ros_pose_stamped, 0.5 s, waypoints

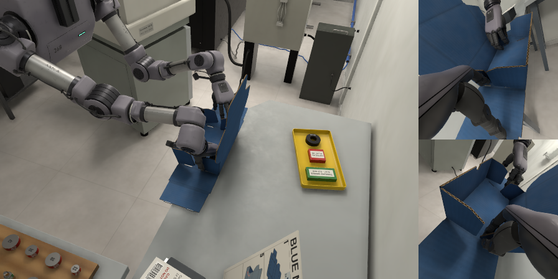R 663 -101 822, 11 -13 -99, -1 99 -14, 13, tips 16 41 123, 21 53 125, 5 84 126, -14 81 122, -32 66 111. L 609 170 831, 9 -7 -99, -72 68 -11, 96, tips 15 12 123, 26 -102 126, 5 -108 125, -11 -40 66, -27 -38 60. Base. Camera 982 -754 1695, -29 64 -71, 91 42 1
right_pose: {position: {x: 0.6631, y: -0.1015, z: 0.8223}, orientation: {x: -0.009, y: 0.996, z: -0.067, w: 0.053}}
right_gripper: {position: 0.0130}
right_thumb: {thumb_x: 0.0163, thumb_y: 0.0408, thumb_z: 0.1227}
right_index: {index_x: 0.0209, index_y: 0.0531, index_z: 0.1252}
right_middle: {middle_x: 0.0050, middle_y: 0.0844, middle_z: 0.1260}
right_ring: {ring_x: -0.0138, ring_y: 0.0808, ring_z: 0.1223}
right_little: {little_x: -0.0319, little_y: 0.0656, little_z: 0.1110}
left_pose: {position: {x: 0.6091, y: 0.1704, z: 0.8311}, orientation: {x: -0.395, y: 0.917, z: -0.051, w: 0.025}}
left_gripper: {position: 0.0960}
left_thumb: {thumb_x: 0.0152, thumb_y: 0.0124, thumb_z: 0.1229}
left_index: {index_x: 0.0255, index_y: -0.1016, index_z: 0.1256}
left_middle: {middle_x: 0.0050, middle_y: -0.1080, middle_z: 0.1250}
left_ring: {ring_x: -0.0113, ring_y: -0.0398, ring_z: 0.0663}
left_little: {little_x: -0.0270, little_y: -0.0377, little_z: 0.0599}
base: {forward: 0.0000, left: 0.0000, turn_left: 0.000}

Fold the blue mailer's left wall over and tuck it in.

right_pose: {position: {x: 0.6573, y: -0.1007, z: 0.8112}, orientation: {x: -0.012, y: 0.996, z: -0.076, w: 0.044}}
right_gripper: {position: 0.0004}
right_thumb: {thumb_x: 0.0198, thumb_y: 0.0626, thumb_z: 0.1123}
right_index: {index_x: 0.0199, index_y: 0.0354, index_z: 0.1170}
right_middle: {middle_x: 0.0050, middle_y: 0.0945, middle_z: 0.1286}
right_ring: {ring_x: -0.0133, ring_y: 0.0809, ring_z: 0.1222}
right_little: {little_x: -0.0323, little_y: 0.0660, little_z: 0.1108}
left_pose: {position: {x: 0.5677, y: 0.2643, z: 0.8471}, orientation: {x: -0.371, y: 0.919, z: -0.124, w: 0.054}}
left_gripper: {position: 0.0957}
left_thumb: {thumb_x: 0.0153, thumb_y: 0.0126, thumb_z: 0.1231}
left_index: {index_x: 0.0258, index_y: -0.1058, index_z: 0.1240}
left_middle: {middle_x: 0.0050, middle_y: -0.1067, middle_z: 0.1250}
left_ring: {ring_x: -0.0111, ring_y: -0.0391, ring_z: 0.0666}
left_little: {little_x: -0.0270, little_y: -0.0375, little_z: 0.0600}
base: {forward: -0.0002, left: -0.0001, turn_left: 0.000}
